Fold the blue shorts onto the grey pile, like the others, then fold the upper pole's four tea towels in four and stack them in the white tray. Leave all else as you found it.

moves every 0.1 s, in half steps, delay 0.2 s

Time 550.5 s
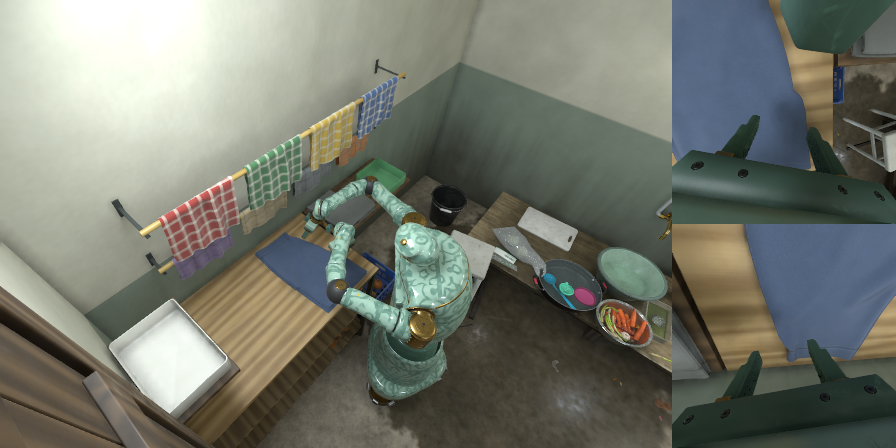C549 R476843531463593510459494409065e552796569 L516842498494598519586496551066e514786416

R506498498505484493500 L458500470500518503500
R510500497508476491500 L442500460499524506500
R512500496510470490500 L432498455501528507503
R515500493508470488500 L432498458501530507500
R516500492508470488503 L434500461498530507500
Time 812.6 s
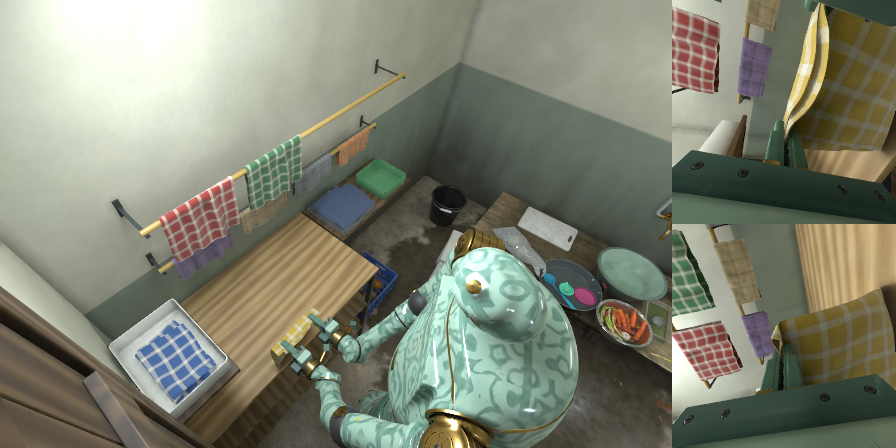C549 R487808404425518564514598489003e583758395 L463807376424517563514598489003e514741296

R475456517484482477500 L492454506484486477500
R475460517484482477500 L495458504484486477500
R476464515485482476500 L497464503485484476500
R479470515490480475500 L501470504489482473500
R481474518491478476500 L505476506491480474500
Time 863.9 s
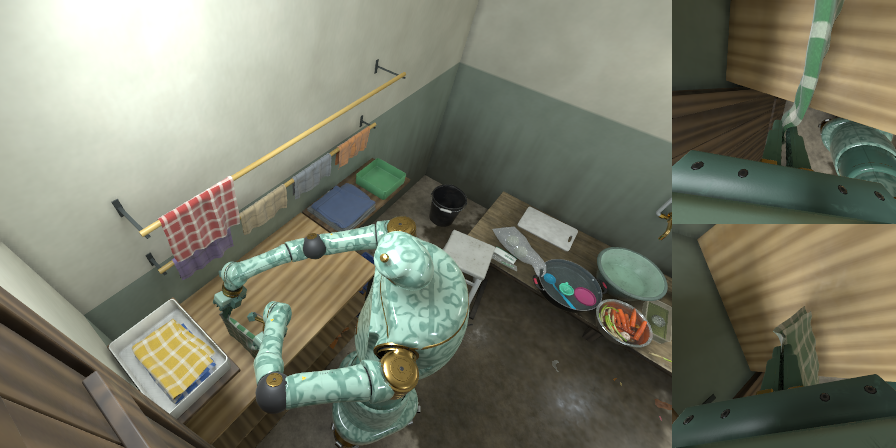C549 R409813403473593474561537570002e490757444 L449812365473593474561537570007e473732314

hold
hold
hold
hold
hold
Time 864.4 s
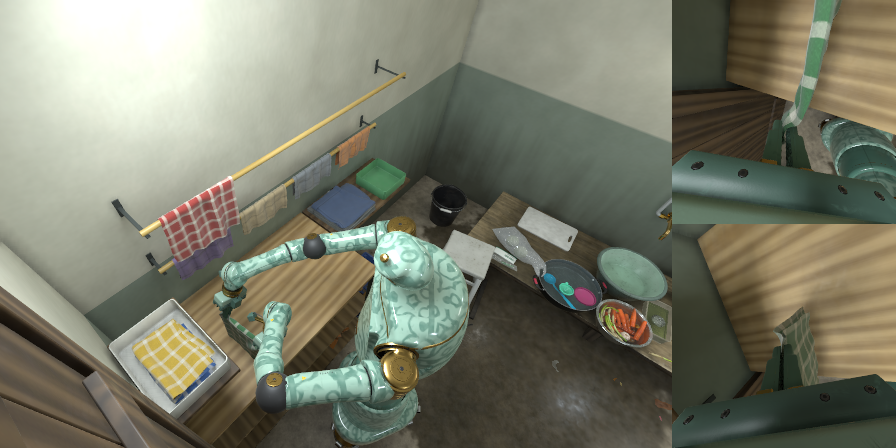C549 R409813403473593474561537570002e490757444 L449812365473593474561537570007e473732314

hold
hold
hold
R505506506 L507506505498500501500
R513512513500500503500 L513512513
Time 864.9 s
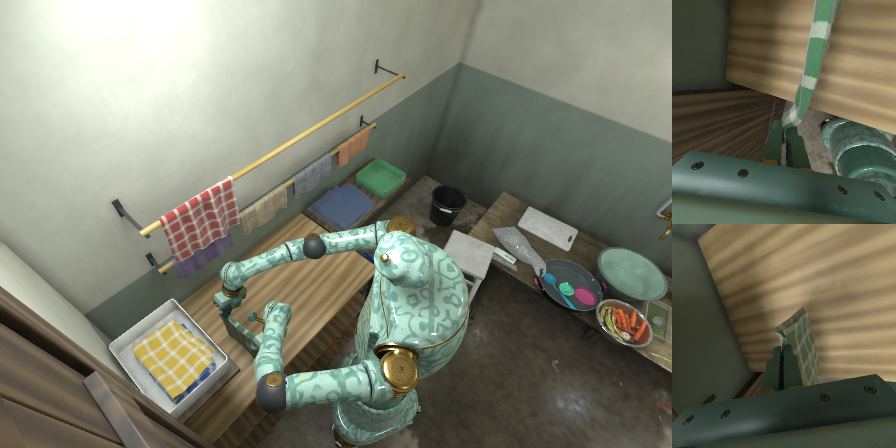C549 R409813403473593474561537570002e490757444 L449812365473593474561537570007e473732314

R521520522 L521520522497500503500
R526526528497498503500 L526526525497500503500
R526530528 L527530527497500503500
R527532527496500501500 L527530527497500503500
R526530525497500503500 L526530525
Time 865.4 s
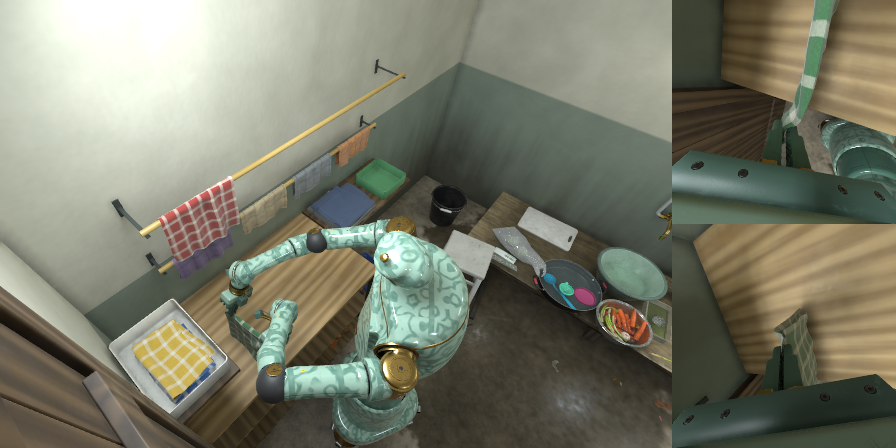C549 R414819409471592473560540569002e493764458 L454818371471592472560540569007e471735322

R524530527e515518544 L524530527498500501500
R524534527498500501500 L524532527500500503500
R521534526 L526534525500502503500
R523534525497500500500 L523532525498502501500
R523532525 L523534525498500501500
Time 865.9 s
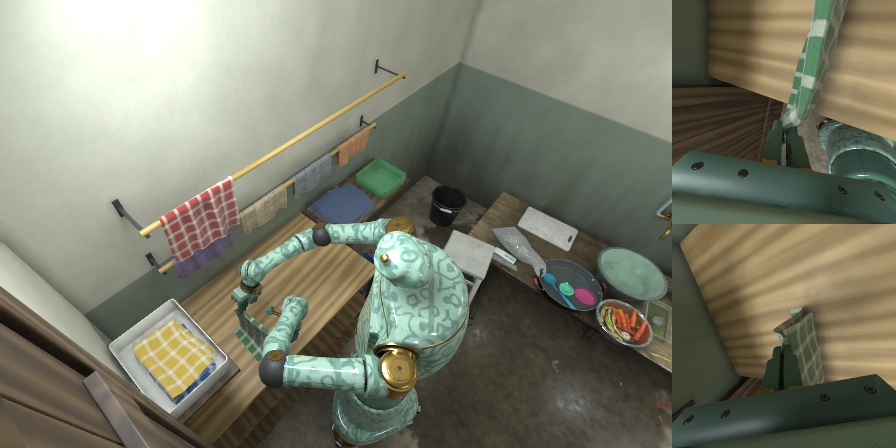C549 R420828416469591471560542568002e498770469 L461827378469591471559542568007e471741332

R523534525498500501500 L523534525498500501500
R523534525 L525534524498500501500
R523534525498498501500 L525532524
R523534525497498503500 L523532525500500503500
R521534526 L524534527
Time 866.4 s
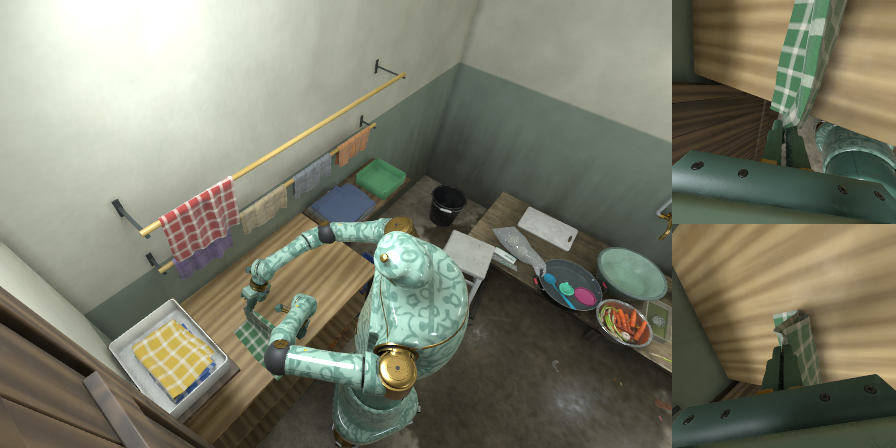C549 R426837423469590470559544568002e503775477 L466836385469590469559544568007e473748342

R523534525498500501500 L524532527498500501500
R523532525498500501500 L523532525
R524532527498500501500 L523532525498502501500
R524532527498500501500 L524532527498502504500
R524532527497500503500 L527532527e521546526
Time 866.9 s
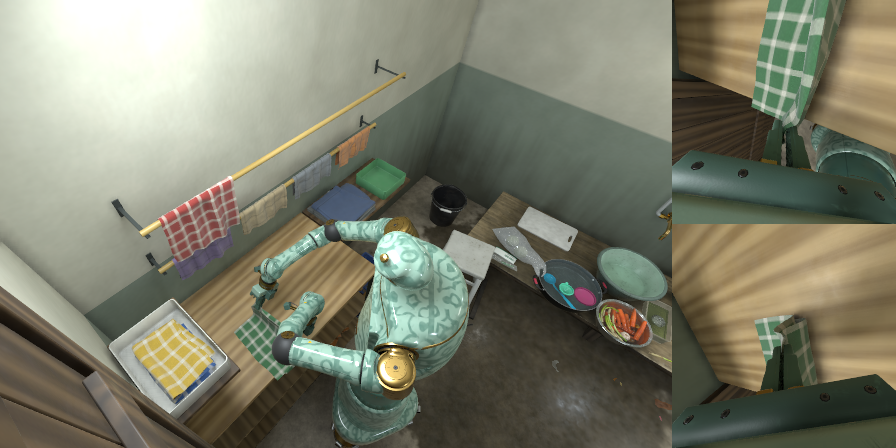C549 R432846430467589468558546567002e510780484 L472846392467589468558546567007e476756352

R524532527 L526530525498500501500e523556515
R523532525497500503500 L524530527498500501500e526556513
R524532527 L524532527e530554517
R524532527498500501500 L526532528500500503500e534554516
R523530528498500501500 L524530527e535554515
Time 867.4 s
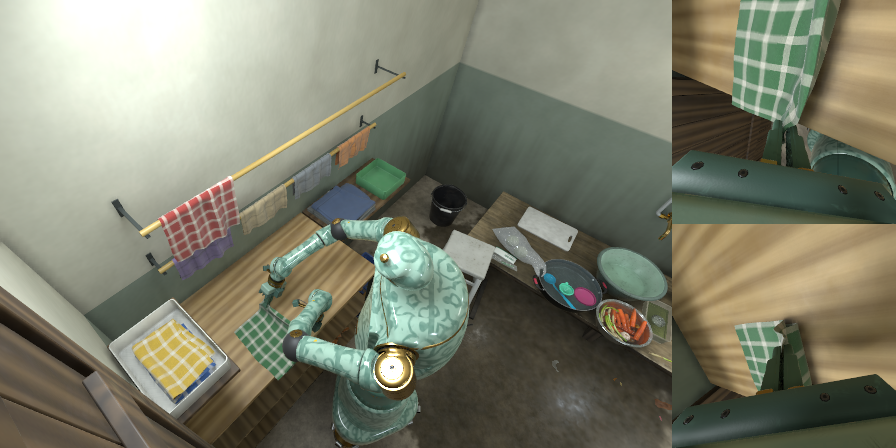C549 R438855437466588466557548566002e517784489 L479855399466588466558548566007e483770358

R523530525497500503500 L524528527498502501500e537550517
R519524520 L519524520498502501500e530538514
R514516514 L514516514e523526509
R506508508 L508508506e513514503
hold
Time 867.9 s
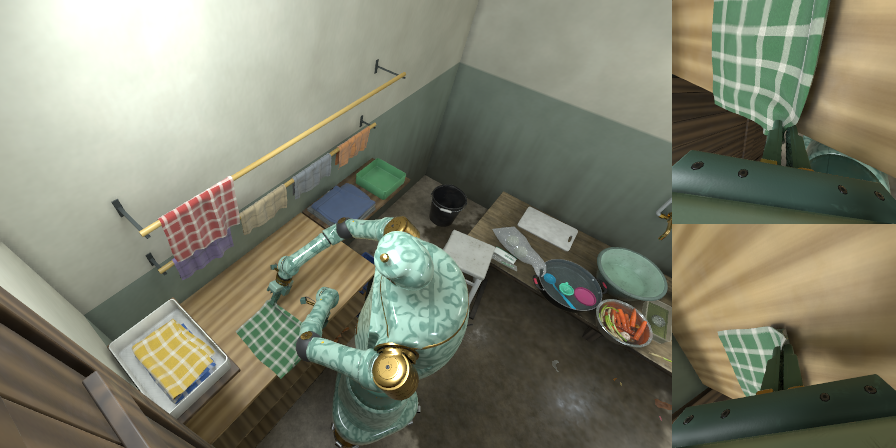C549 R444862443465587465557550565002e522787492 L484862405465586464557550565007e492781362

hold
hold
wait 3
L499500498
hold
hold
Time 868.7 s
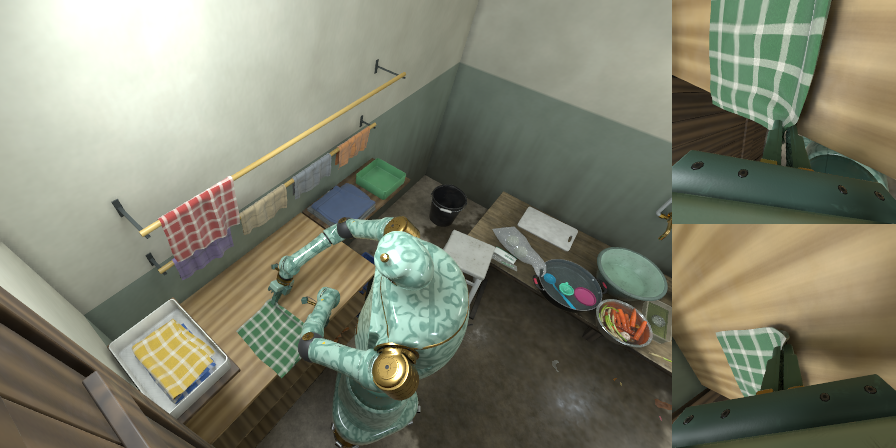C549 R444863443465587465557550566002e523787492 L484862405464587465557550565007e492782362

hold
R504498502502502499516 L505498503502500499511
R507496505505502496526 L508494506505500496521
R509488508508500494500 L512486511508500494500
R512480511511500491503 L513478513511500491503
R513472513514500489500 L511470514513500487500
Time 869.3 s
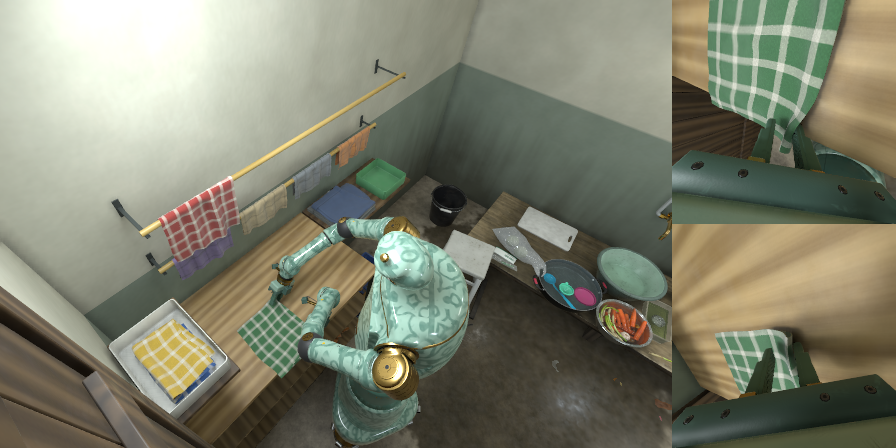C549 R445862444466588467558547566028e522786493 L485861406466588467558547566028e491781361

R512468511516500487503 L510466512513500487504
R508466506514500489500 L508468506514498489500
R503466503513500487504 L503470503514498489503
R499468498513500487500 L499470498513500487500
R498470494514498489504 L495470494513500487504
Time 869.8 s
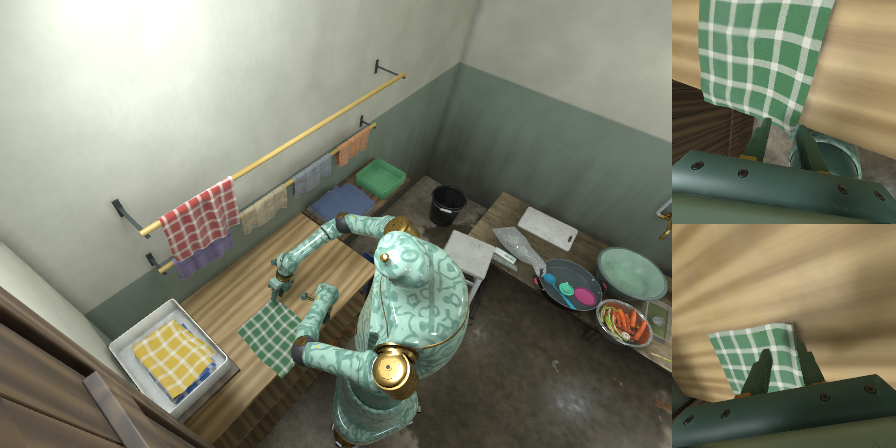C549 R447854447475594478563533571038e519780495 L488853409476594478562533572038e486777354

R494470489514498489500 L492470491512500490500
R490470488513500487500 L491472489512500490500
R491476489510500490500 L491478489510500490500
R494484492508500494500 L492484491506500492500
R496490495 L496492495
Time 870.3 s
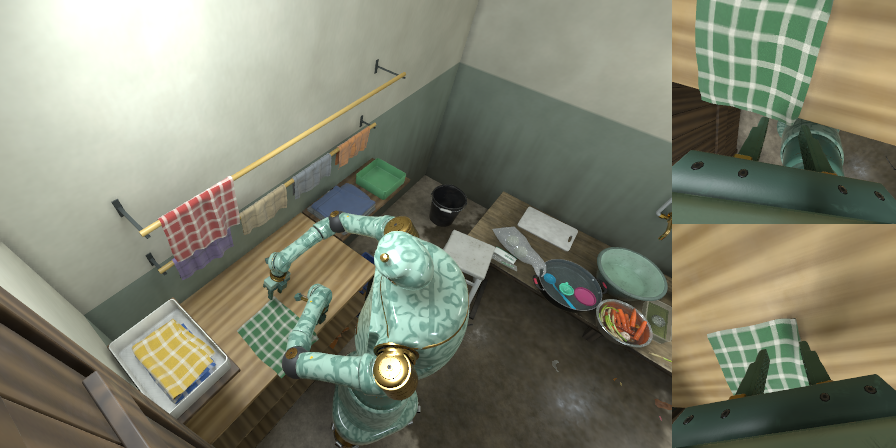C549 R446846445486598489565517574042e511775490 L486845407486598490565517574042e481774344

hold
L502500499
hold
hold
hold
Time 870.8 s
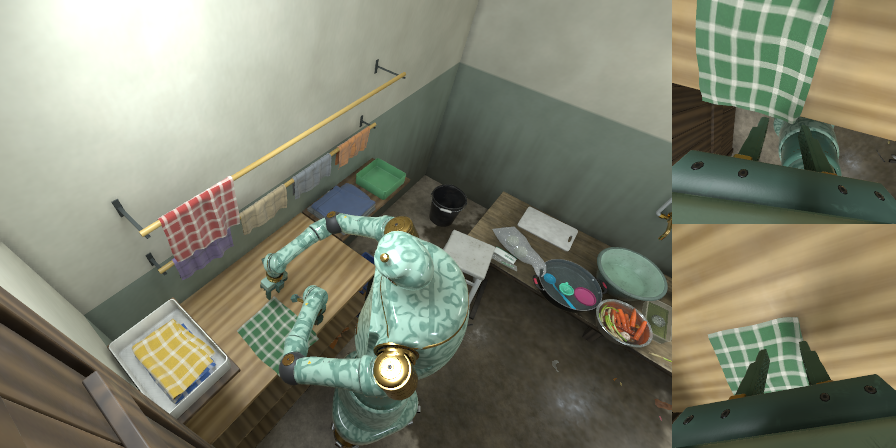C549 R445845444488599492565514574042e509774488 L485844406488599492565514574042e480773342

R502500499
R500502497
hold
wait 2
B499502499
B496507496
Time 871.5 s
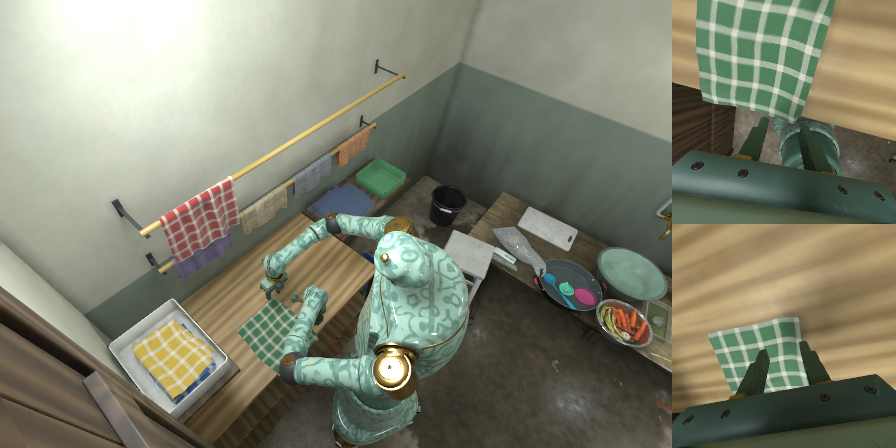C549 R445845444488599492565514574042e509774488 L485844406488599491565514574042e480773342

R502498499 B491514493
B487522489
B483529485
B479535482
B477539480
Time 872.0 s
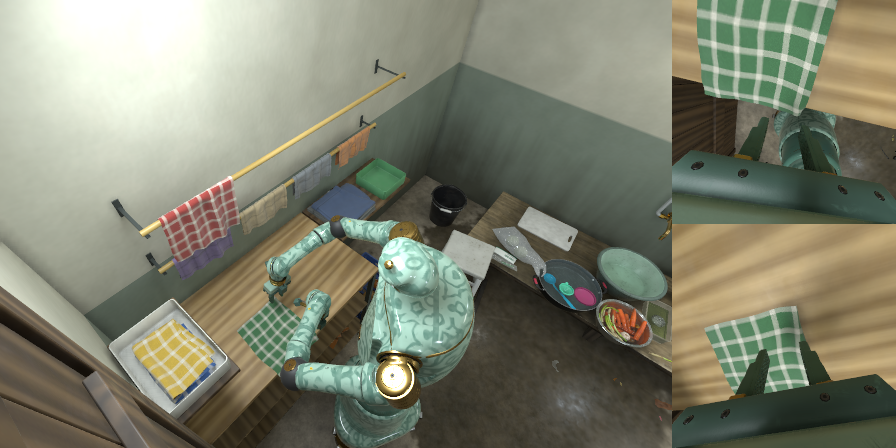C549 R451845438487599492568514572042e516774480 L490844399488599492568514572042e483773335

B475542478
B474543477
B474544477
B476543478
B477540479
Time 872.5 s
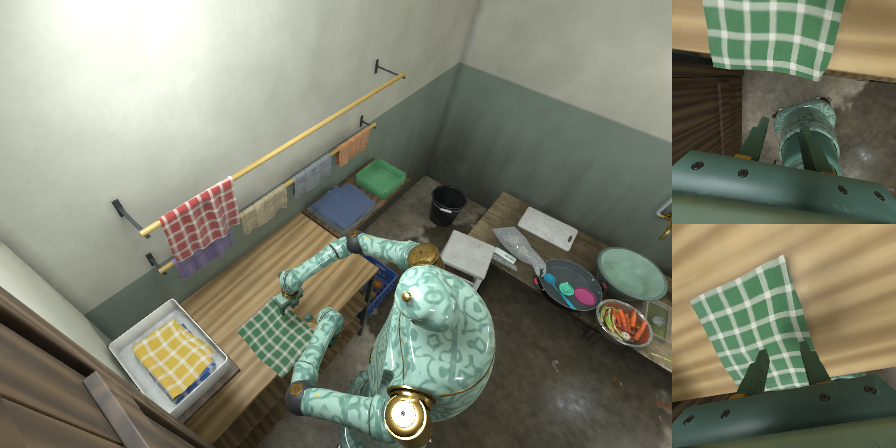C549 R465845423487599493573514566042e534774460 L501844381487599493573514567042e488773318

B479535482
B482529485
B487522488
B491515492
B495508496
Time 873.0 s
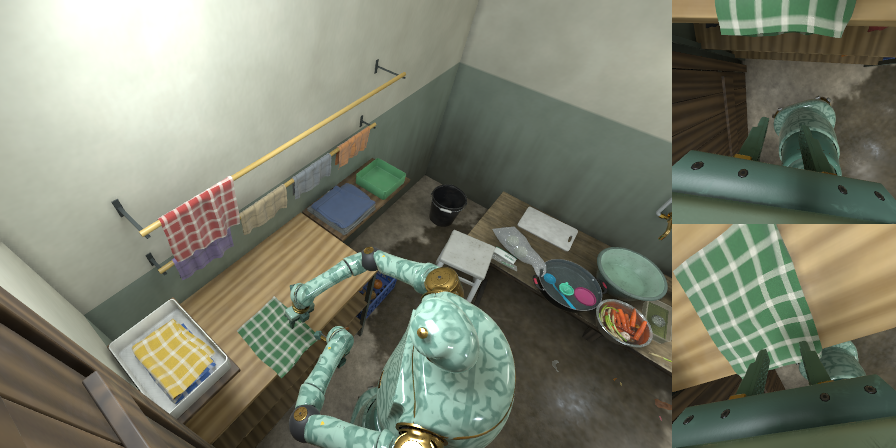C549 R475845411486599494577514562042e546774443 L508844366487599494577514562042e491773304

hold
hold
hold
hold
R510498497498508504503 L495500497498508504503
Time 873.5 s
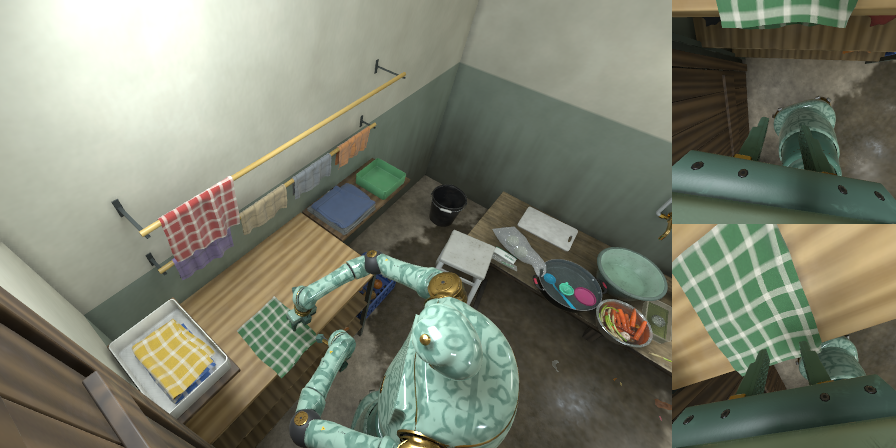C549 R476845409486599494578514561042e547774441 L509844365487599494578514561042e492773303

R520498496496516508504 L488502494498516507505
R530500499496524511500 L484504493496524511500
R536500497494530512500 L478504492494530515507
R536500494493532513500 L474506490494532515500
R535500492491532515504 L474506490494534515508
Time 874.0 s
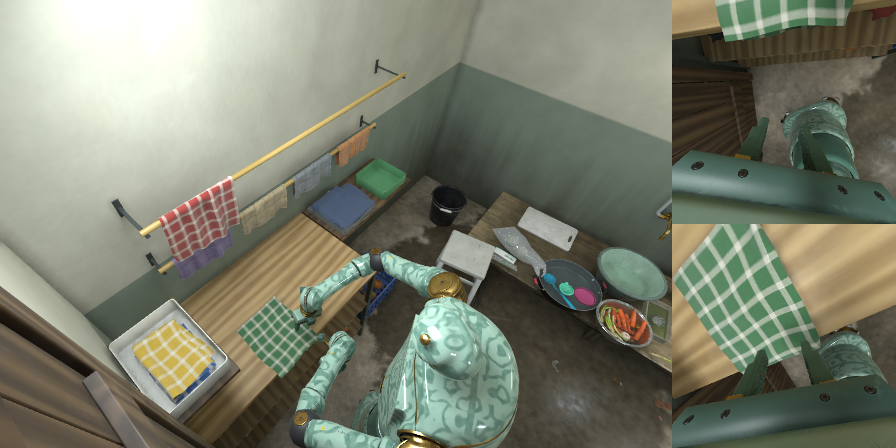C549 R481845409478597495586522547046e554775447 L505845364478597493585523547042e491773303

R532500492493532516500 L475508492494534515500
R531500490494534515500 L477508493494532515500
R528500490493534513500 L477508493494532515500
R525500490493532513504 L475510495495534517504
R524502488494532515500 L475510495495532517500
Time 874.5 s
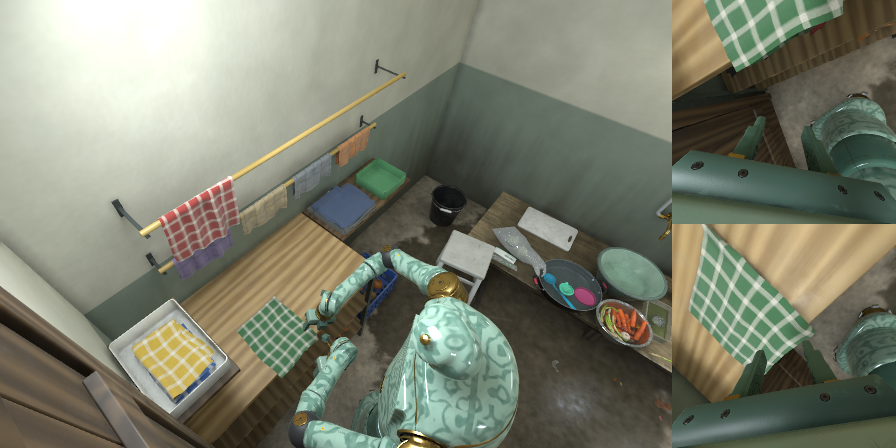C549 R490845407463593498591537517050e566779451 L498847361463593497591537517050e491773301

R523502487494532515500 L475510495495532517503
R519502485498528520500 L473510496498528520500
R516504485505526525505 L473510499505526525500
R515508483507524528500 L473512499507524528500
R515510480507522528500 L473512499509522526504
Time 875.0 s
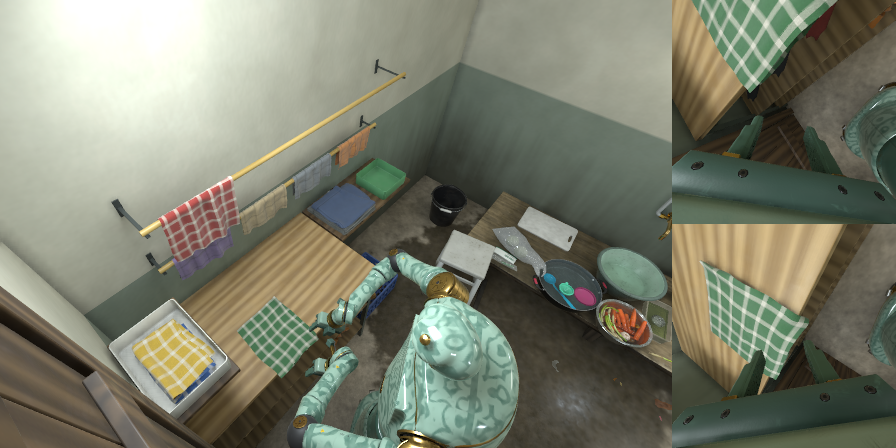C549 R495846403447585508584553491059e573786450 L491850361447585507584553491057e490774298

R515516480510522528500 L473514499510522528500
R512518480510524528504 L473514499510522528500
R509520480510524528500 L474514500510522528500
R509524482510522528503 L474516503510522528505
R507524484510522528500 L475516505510522528500e512526483
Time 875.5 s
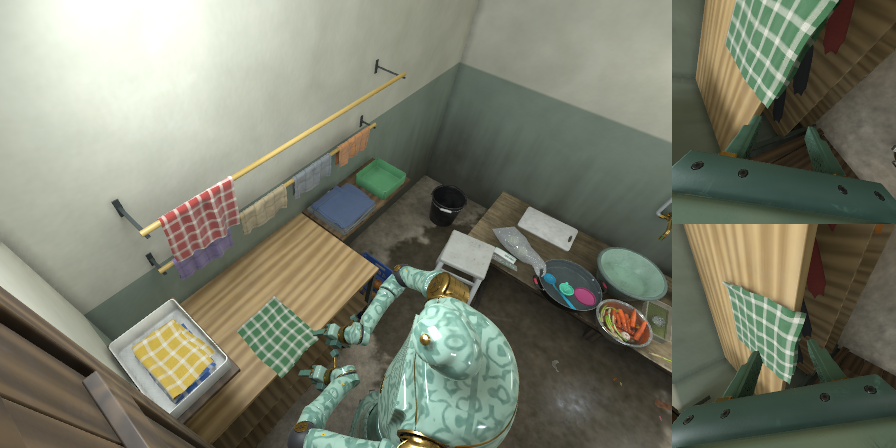C549 R498850398431567527565574480063e580799439 L483854361431567526564574481061e491777295

R506524488510522528500 L477518506510522528500e514534476
R501526492510522528500 L475518507510522528500e516534479
R496528495511522530503 L475518510511522527503e520534484
R493528501514520527500 L477520513516520526500e527538489
R490530503519518526500 L479524515519518526500e533544493
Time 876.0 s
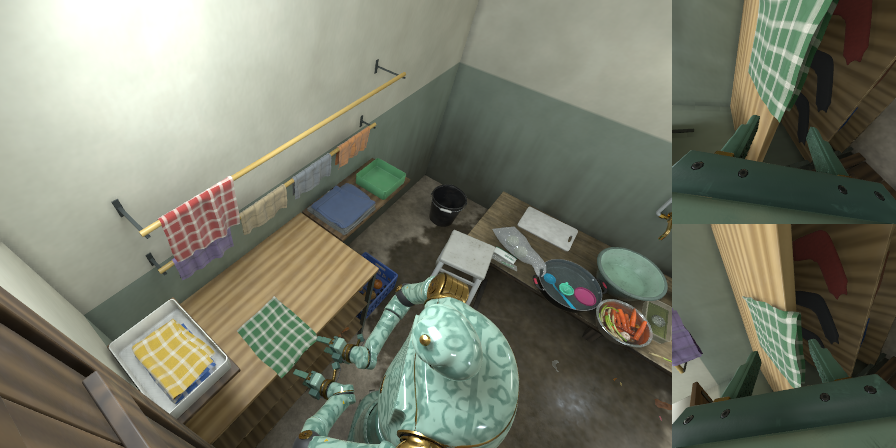C549 R499857395424544547538590477069e583810423 L476859363423545546538590477069e495785291

R487534506520518525500 L477526519520516528500e541546503
R484536508520516525500 L475526520520516525503e547546511
R485528510514512520500 L481520515516514520500e544538513
R488520507509508514503 L488514510511510514500e534528513
R495510504505506506500 L494508505505504506500e519514508
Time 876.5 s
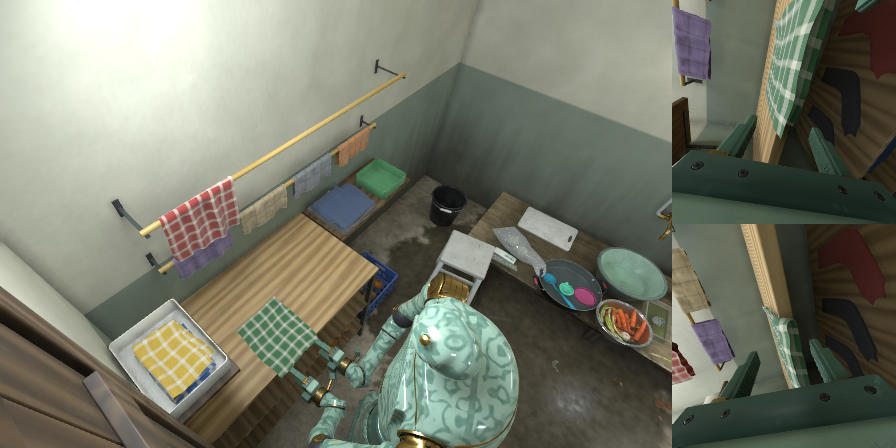C549 R495866397424517563513598489069e577814404 L470865367425517563513598489072e506797292

L498502501
hold
hold
hold
hold
R498500501
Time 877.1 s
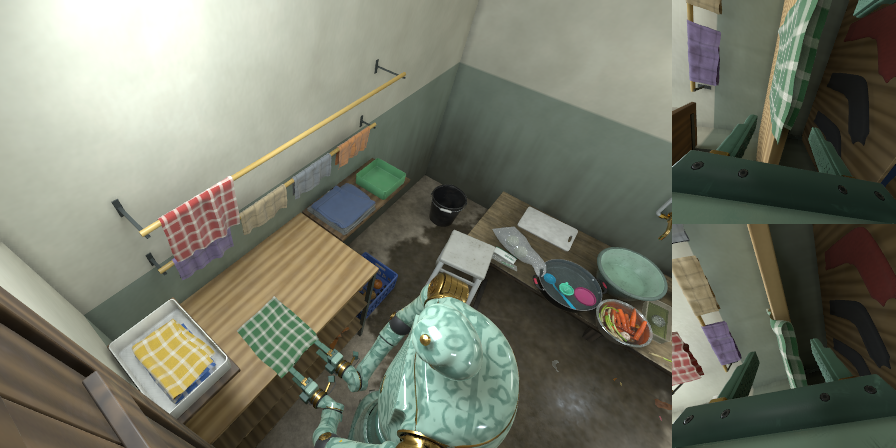C549 R495867397426514565510599491072e576814400 L470866368425514565511599491072e508799293

R497500503 L498498504
R495500504 L496498508e506504501
R492500506 L495500509e507506499
R492500506 L494500508e506506501
R494500508500498500500 L495500509e505504503
R494500508 L494498508e505504503
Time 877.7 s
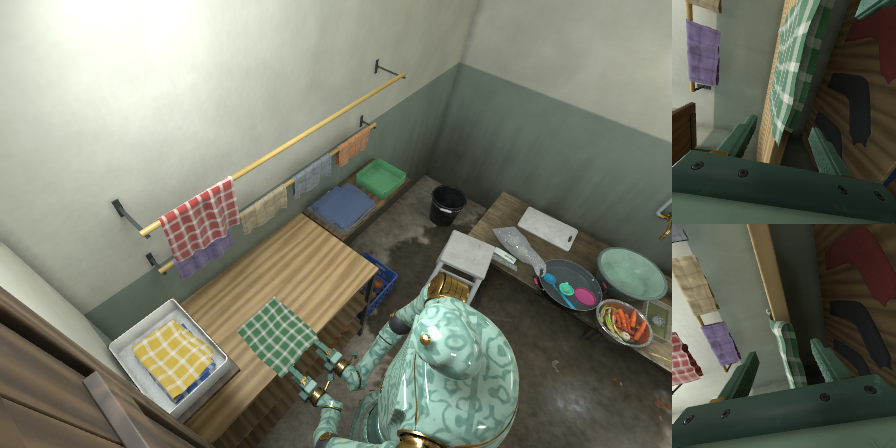C549 R493868398426514565510599491072e574814401 L469866369425514565511599491072e509799293

R492498506 L494500508e505504503
R492498506 L494498508e507504505
R492500506 L494498508e505502506
R492500506 L495500509e503500510
R492500506 L492500509
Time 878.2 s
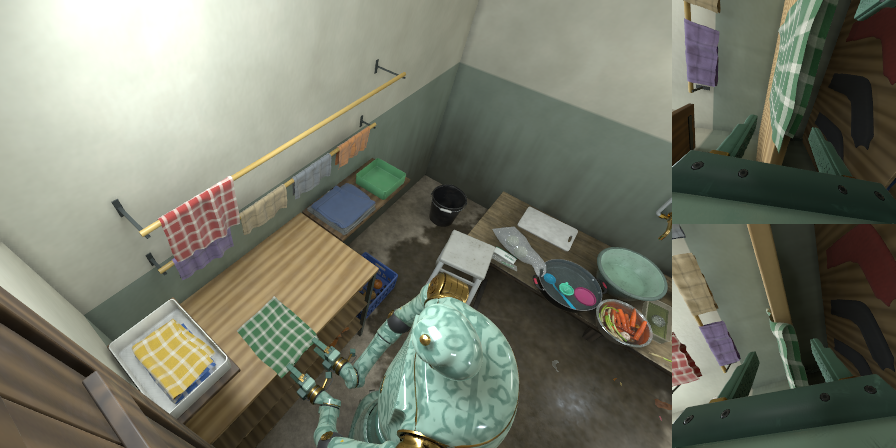C549 R491868401425514565510599491072e573813402 L466866372425514565510599491072e511800294

R494498508 L491498508
R494498508 L492498506
R491498508 L494498508
R491498508 L494498508
R492498506 L491498508
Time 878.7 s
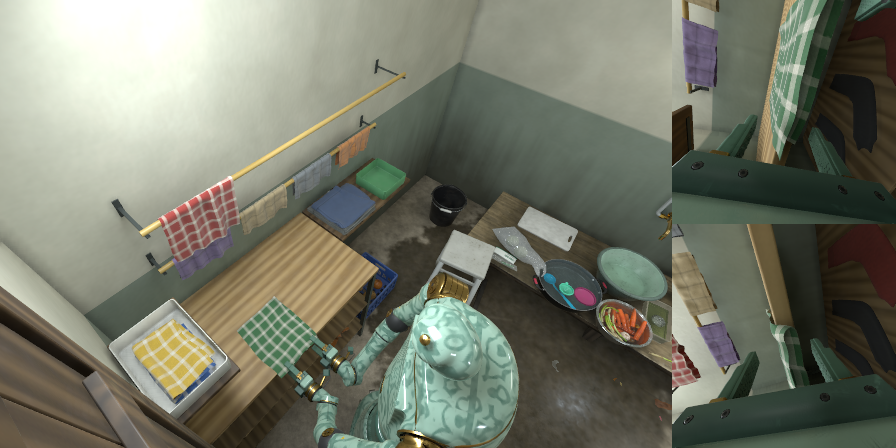C549 R489868402425514565511599491072e572813402 L464866374425514565511599491072e512800297

R492500506 L492498506
R494500505 L494498505
R495498504 L495500504
hold
hold
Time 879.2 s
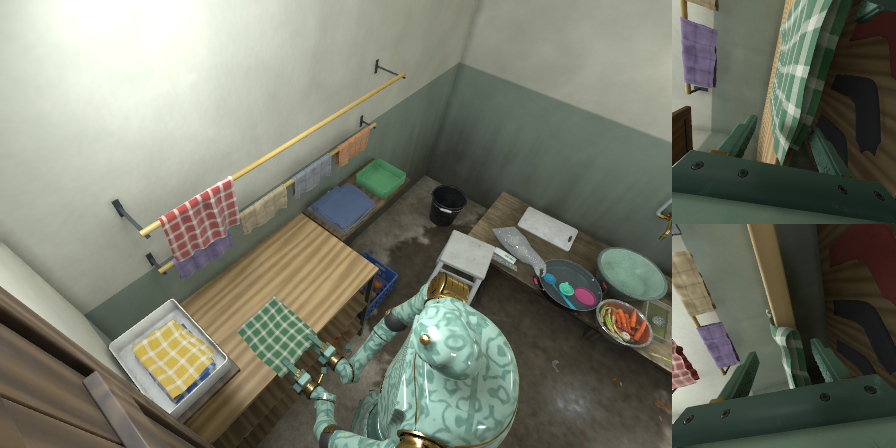C549 R487867404425514565510599491072e570813403 L462866376425514565511599491072e512800299

hold
R502500499500500500493 L502498499500500500493
R502500499500500500481 L502498499500500500481
R503500497 L503498497
R505500496500500500488 L503500497500500500488
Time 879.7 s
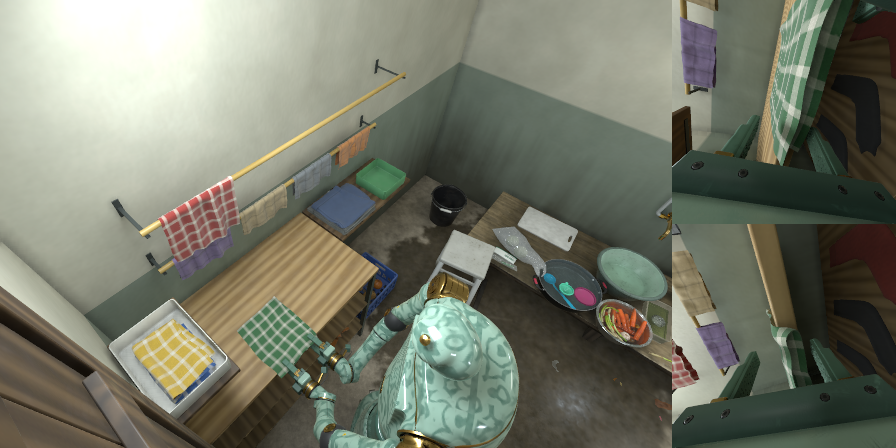C549 R487867404425514565511599491053e570813403 L462866376425514565511599491053e512800299

R505498496 L503500497
R505498496500500500488 L505500496500500500488
R504500499 L505498496
R504500499500502500494 L503498497501500502495
R503498497 L502498499
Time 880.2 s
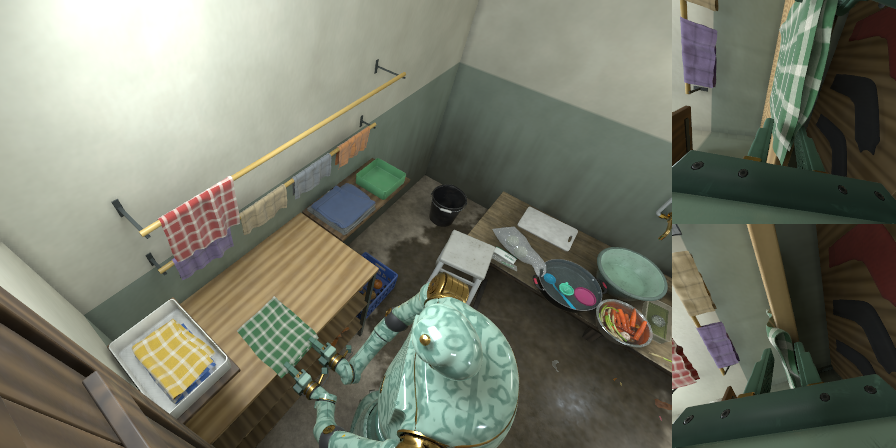C549 R488867403425514565511599491029e571813403 L463866375425514565511599491029e512800298

R503498497500500500500 L503500497
hold
R500500500
hold
hold
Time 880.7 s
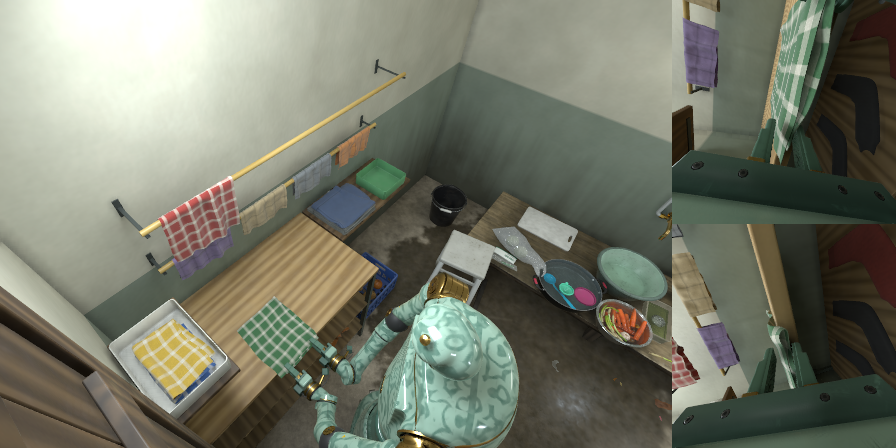C549 R488867403426514565511599491023e571813402 L464866375425513565510599491024e512800298

hold
R500498500500500500492 L500498500500500500492
hold
L500500500
R500500500
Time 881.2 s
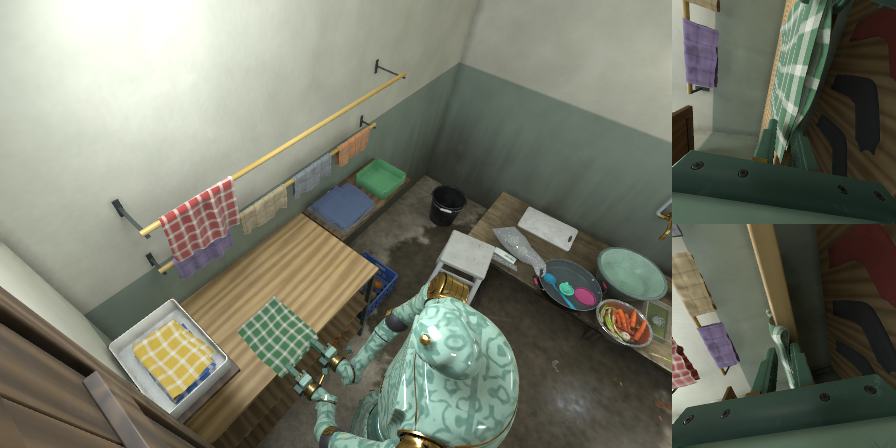C549 R488867403426514565511599491015e571813403 L463866375425513565510599491016e512800297

hold
hold
R500500500500500500494 L500498500500500500493
hold
R500498500500500500497 L498500501
hold
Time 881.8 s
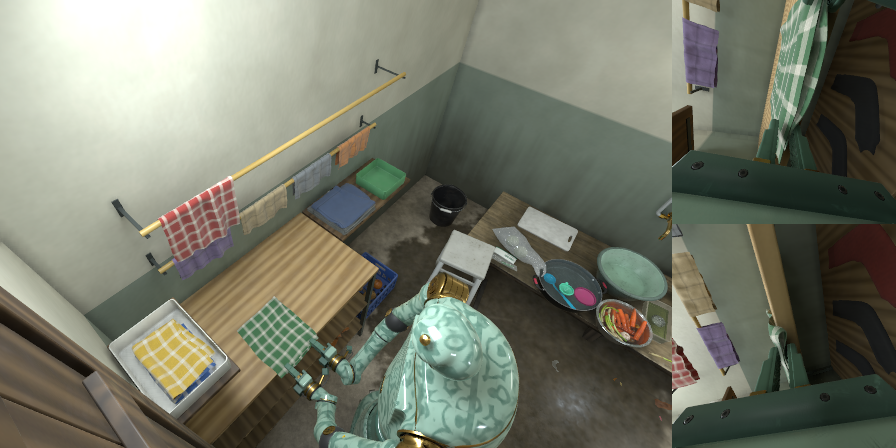C549 R488867403426514565511599491009e571813402 L463866375425513565510599491009e512800298

R501500502500500500505
L502498499500500500497
hold
L502502499499500498506
hold
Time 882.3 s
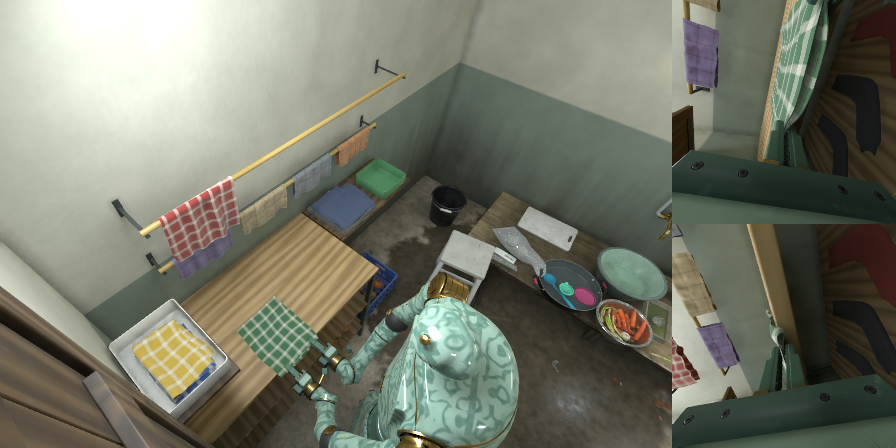C549 R488867403426514565511599491007e571813403 L463866375425513565510599491003e512800298

L500500500500500500500
L500498500500500500497
hold
hold
L500502500500500500506
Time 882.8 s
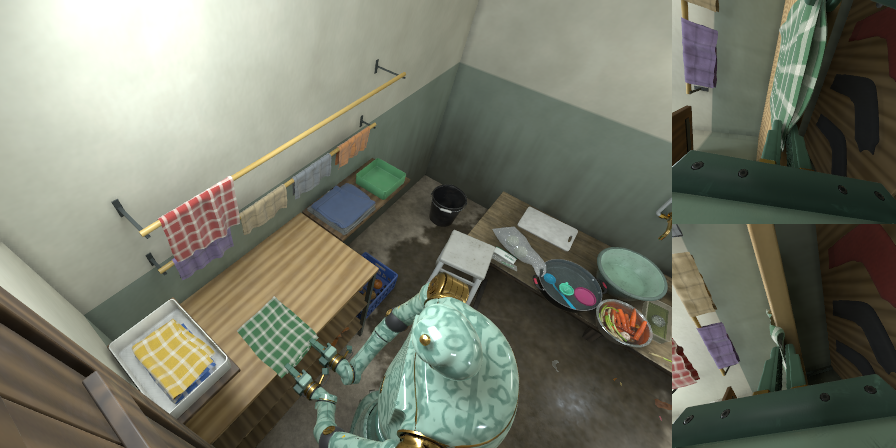C549 R488867403426514565511599491007e571813403 L463866375425514565510599491003e512800298

hold
hold
L500498500500500500497
hold
R500500500500500500495 L502500499
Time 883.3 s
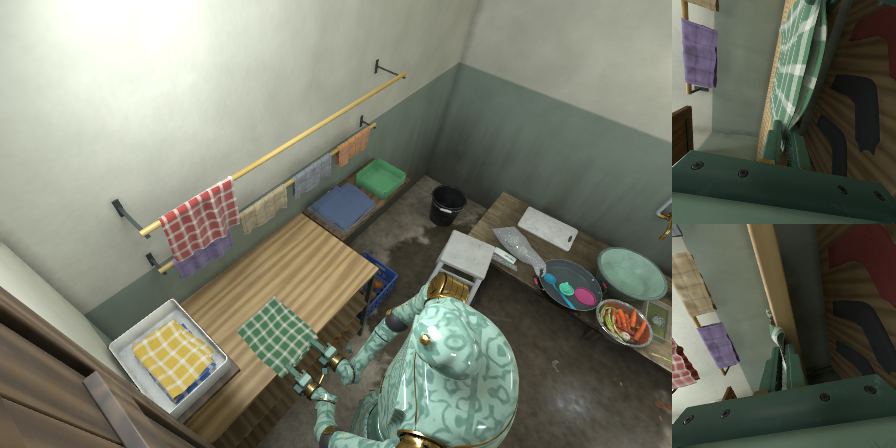C549 R488867403426514565511599491007e571813403 L463866375425514565510599491004e512800298

hold
L500502500
hold
hold
hold
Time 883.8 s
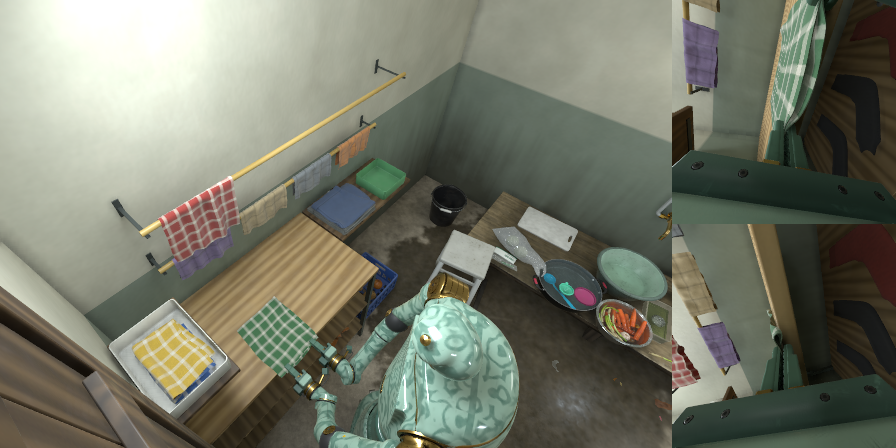C549 R488867403425514565510599491003e571813402 L463866375425513565510599491004e512800298

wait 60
L500500500500500500509
hold
hold
hold
L500500500499500498487
hold
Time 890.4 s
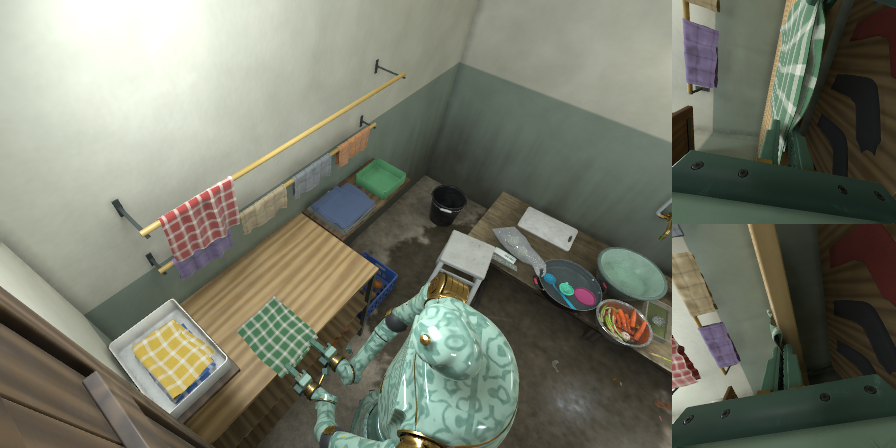C549 R488867403425514565510599491003e571813402 L463866375425513565510599491013e512800298

hold
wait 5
R500500500 L500500500
R498492501e505492496 L500492500e508496494
R498480501e511482491 L500482500e515490490
R502468499e513472487 L502470499e518480490
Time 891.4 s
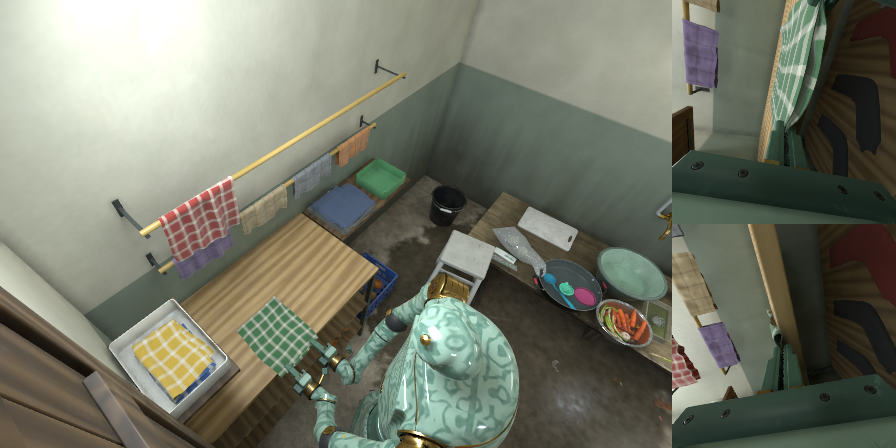C549 R488866403426514565511599491003e572812402 L463865375425514565510599491003e512800297

R504462499e513466487 L502460499501500502500e518470493
R500454500e514462491 L502452499e512464490
R500446500e517462496 L503446500e505462481
R500450500e515462496 L502450499e507464487
R501456502501500502500e508460491 L499458498e512464496
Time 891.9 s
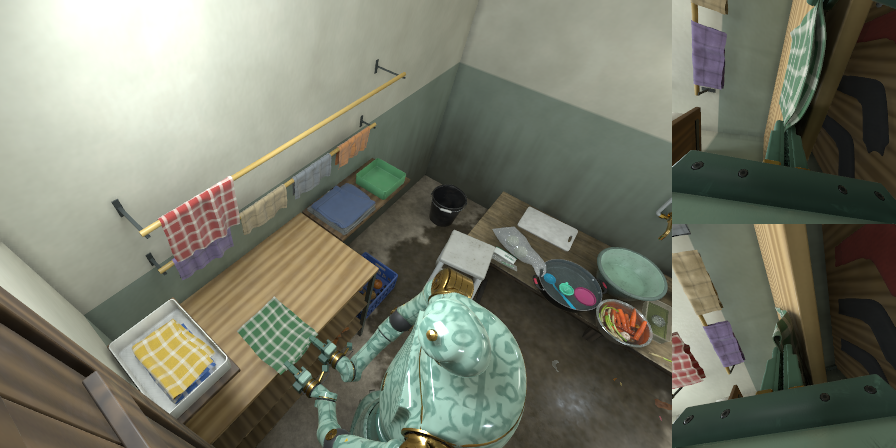C549 R488857403426514565511599491003e576803400 L463855375425513565510599491003e515792294

R503460500e505460491 L500460500e513464500
R500458500e506460492 L501458502e510462497
R500460500e504460492 L500460500e509462498
R502460499e505460493 L502460499e509462498
R502460499e505460493 L502460499e510462500
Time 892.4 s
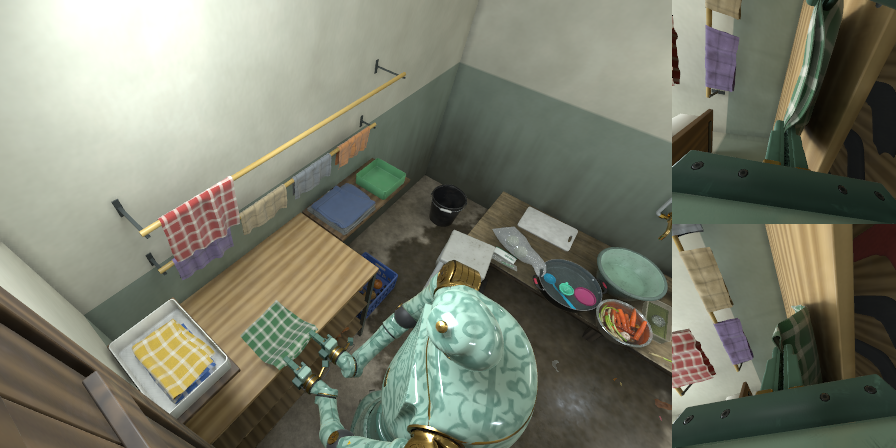C549 R488845404425514565510599491003e577793398 L463843375425513565510599491003e518782293

R502458499e505460493 L502458499e507462496
R500460500e505460493 L500460500e507462499
R500462500e504460492 L500462500e508462501
R500460500e505460493 L501460502e507462499
R502460499e503460495 L502460499e507462499
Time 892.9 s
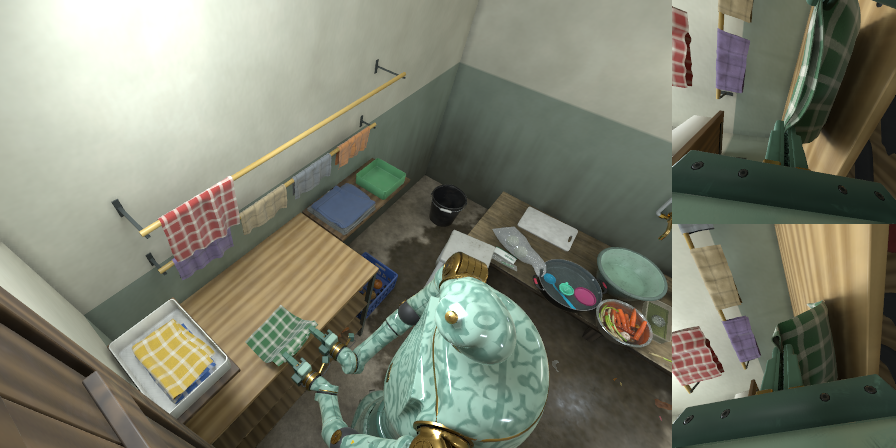C549 R488834403425514565510599491003e579782396 L463833375425513565510599491003e520771293

R502460499e503460495 L502460499e507462499
R500462500e505460493 L500460500e507462499
R500460500e505460493 L500462500e507462499
R500460500e503460495 L502462499e507462499
R500460500e503460495 L503462500e507462499
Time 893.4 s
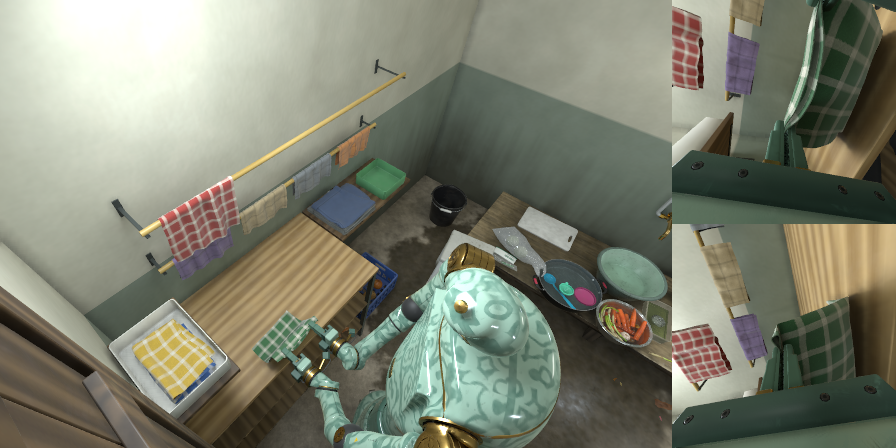C549 R488823403425514565511599491003e580771395 L463822375425513565510599491003e522761293

R502462499e505460493 L501460502e507462499
R503460500e505460493 L500460500502500499500e507462499
R501464502e502460490 L500464500e509462505
R500472500e496458485 L500472500e514462514
R500482500e497472487 L503482500e512476511
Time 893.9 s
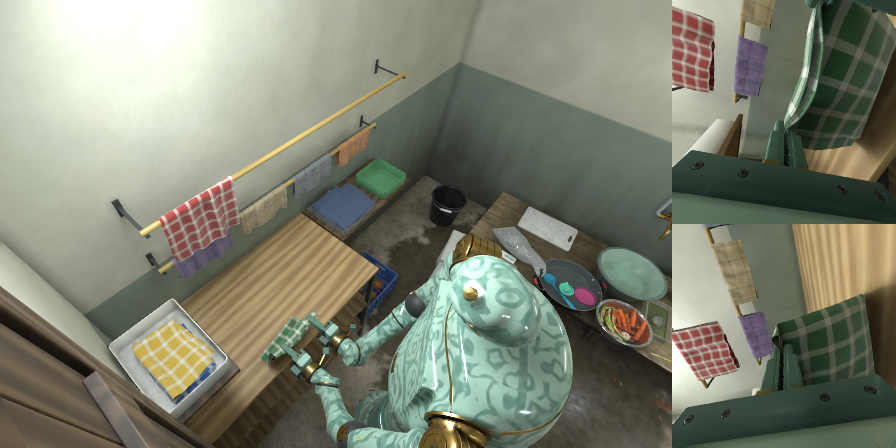C549 R488813403425514565511599491003e581761393 L463812375425513565510599491003e524751293

Re502490493 Le507492502
hold
hold
hold
hold
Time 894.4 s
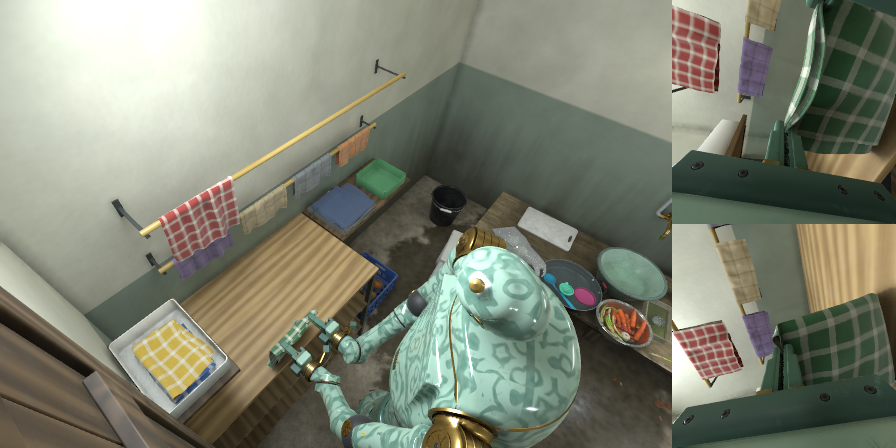C549 R488810403425514565511599491003e580757391 L463809375425513565510599491003e526748295

hold
Le487492503
Le481486508
L497498500e482484510
Le485486510
Le486486511
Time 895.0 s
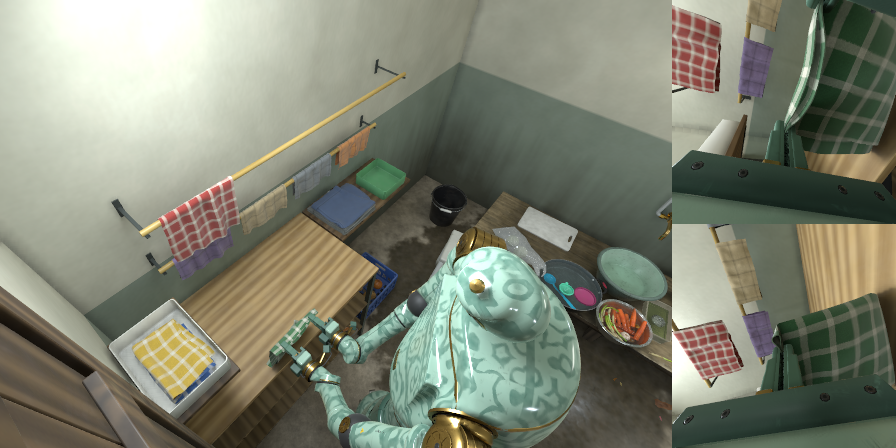C549 R488810404425514565511599491003e580757391 L463809375425513565510599492003e523746296

R500496500499500498500 L500496500497500500500e482484507
R493486504495496494500 L496486501495496494500e467480488
R485474510490492488500 L493476501490492488500
R479462515486488483500 L491464505485488481500
R475454517485486479500 L491456508484486477500
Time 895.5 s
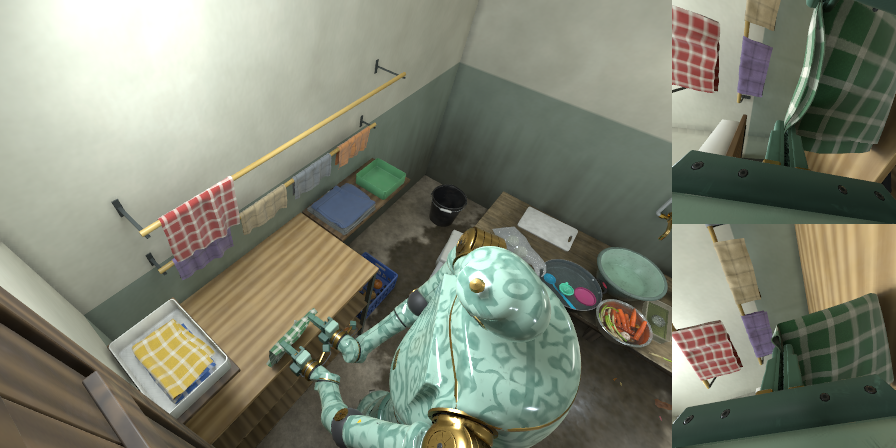C549 R487808404425518564514598489003e583758395 L463807375424518563514598489003e515742294

R474454516483484475500 L492454506484486477500
R475458517483482475500 L494460502484486477500
R475464517487480477500 L497466503487482475500
R478470518490478475500 L501472504489480473500
R482476520491478474500 L506476508490478475500
